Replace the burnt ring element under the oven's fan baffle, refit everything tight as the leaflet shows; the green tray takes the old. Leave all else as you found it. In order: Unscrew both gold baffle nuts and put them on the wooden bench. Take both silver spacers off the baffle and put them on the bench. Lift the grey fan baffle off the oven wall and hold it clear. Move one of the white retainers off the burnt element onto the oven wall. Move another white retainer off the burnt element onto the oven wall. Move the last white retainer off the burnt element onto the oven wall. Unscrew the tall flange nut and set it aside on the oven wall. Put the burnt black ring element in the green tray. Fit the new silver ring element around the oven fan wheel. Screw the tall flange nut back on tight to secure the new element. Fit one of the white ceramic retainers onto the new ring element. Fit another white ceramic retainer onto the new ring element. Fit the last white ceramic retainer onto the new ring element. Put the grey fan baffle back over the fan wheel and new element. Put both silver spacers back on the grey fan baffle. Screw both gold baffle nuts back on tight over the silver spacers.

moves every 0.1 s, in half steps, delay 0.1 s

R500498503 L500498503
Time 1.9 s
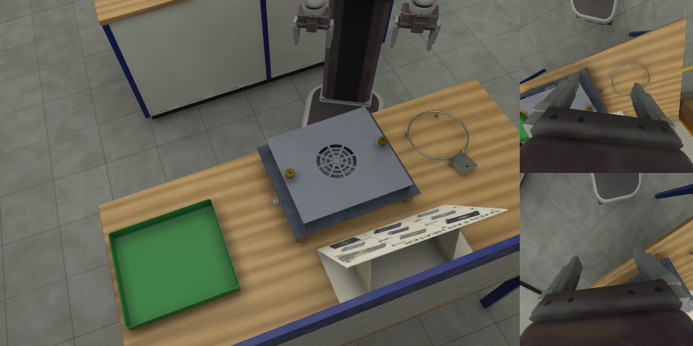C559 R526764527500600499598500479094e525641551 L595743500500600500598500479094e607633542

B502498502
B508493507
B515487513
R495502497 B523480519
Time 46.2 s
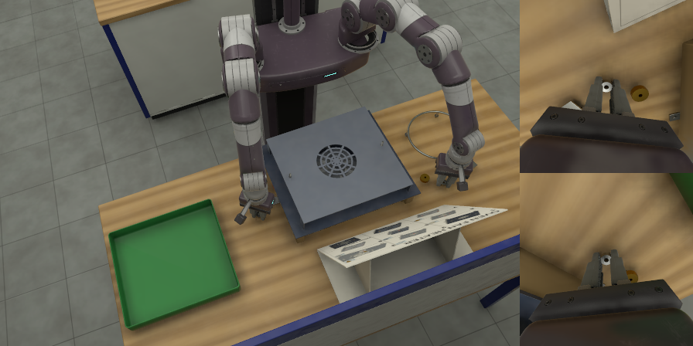C559 R478818399500600500406500534018e475702438 L624817422500600500403500525018e599710464

hold
hold
L500498500500500500500
hold
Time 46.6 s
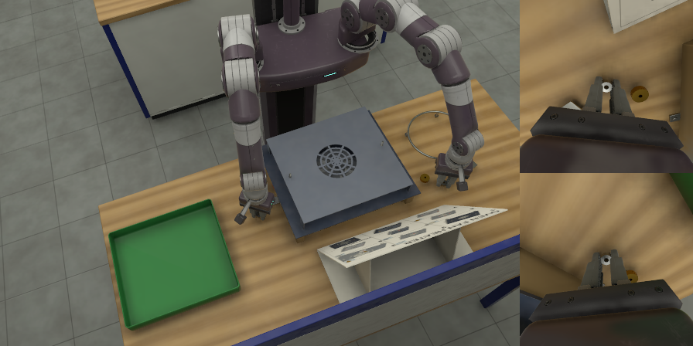C559 R478818399500600500406500534018e475702438 L624817422500600500403500525018e599710464

hold
hold
hold
R498500501500500500511 L497498503500500500522
hold
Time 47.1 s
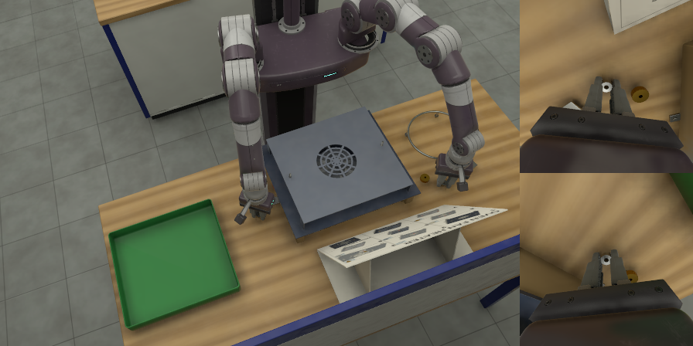C559 R478818399500600500406500534029e475702438 L624817422500600500403500525019e599710464

hold
hold
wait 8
R500494500 L498492501
R500484500 L493478501
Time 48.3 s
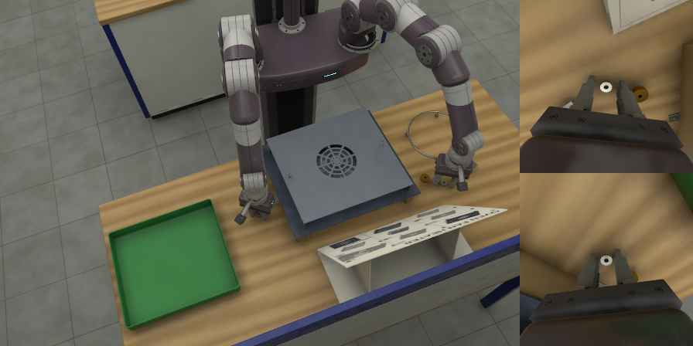C559 R478818399500600500406500534029e475702438 L623817422500600500403500525041e599710464

R498470501494500500500 L485456498
R500454500482506497500 L478424496
R500452497475510495500 L478414496
R502466499475508495500 L483436496
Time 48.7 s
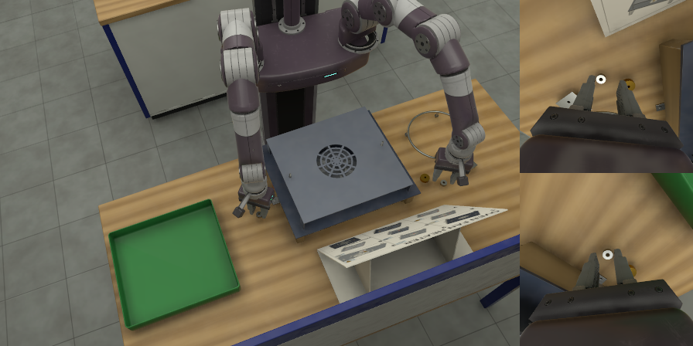C559 R479809398501599488407505537029e475693443 L619803421500600500403500525041e595699466

R502480496478508496500 L489458496
R498486494480508499500 L492468497
R500486497480508496500 L493470498
R504484499481508493500 L492468499
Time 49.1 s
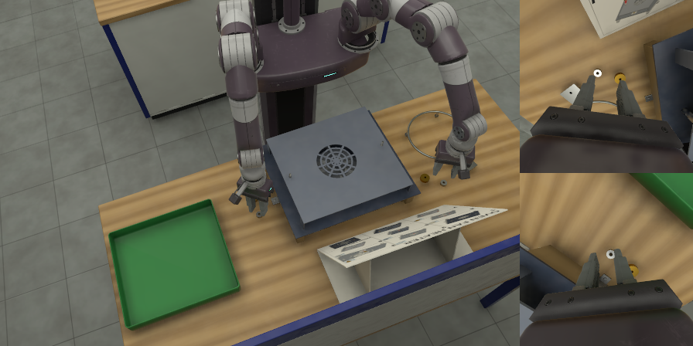C559 R479806397503596472410514541029e474689447 L617795420500600500403500525041e593694468

R501484502479508494500 L490466501
R502476499468510488500 L490460498
R506466498451514474500 L487450498
R513460502443510457500 L487458498500528500500
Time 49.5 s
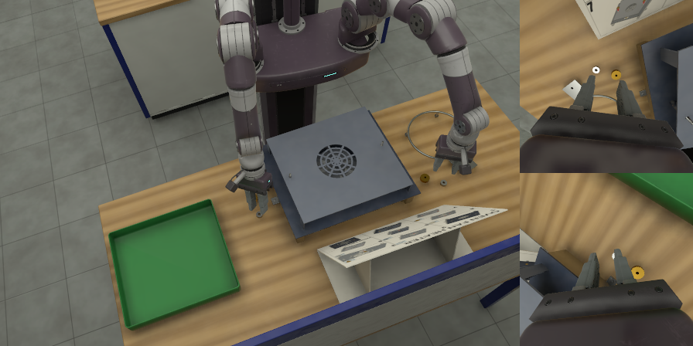C559 R480800396509585448416535542029e472688456 L615786419500600500403500525041e590689470

R514462507450502446500 L494480500500570500500
R519468510459492438500 L499494498500596500500
R520472514465484432500 L500500500500604500500
R519476518471476430500 L498500501500606500500
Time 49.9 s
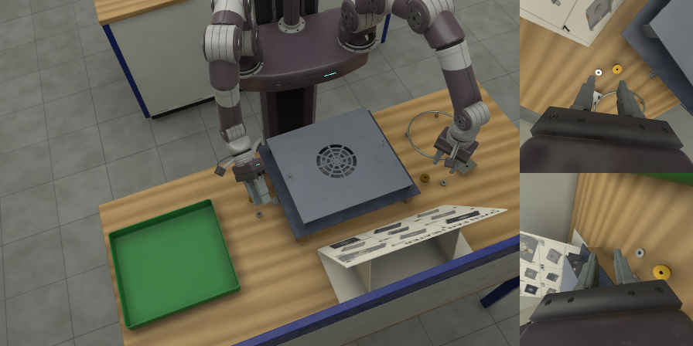C559 R484793398543552426441578521029e461695455 L615784419500600500438500578041e590687470

R515478524473468433500 L500498503501604502500
R512482526479462436500 L500498503501604502500
R512484529483454441500 L500498503500604500500
R512486532488446447500 L500498503500606500500
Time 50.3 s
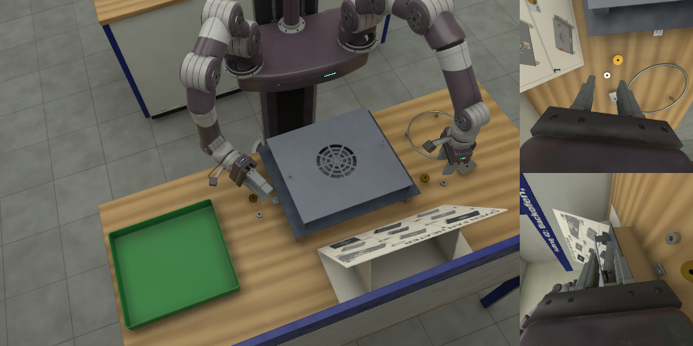C559 R488789404579512439483598497029e445714449 L615784419500600500513500599041e590688470

R508492533493440458500 L500498503500604500500
R508496536498432470500 L501498502498606501500
R508498536501428483500e488548438 L500500503500604500500
R506500537503426497500 L500500503500604500500
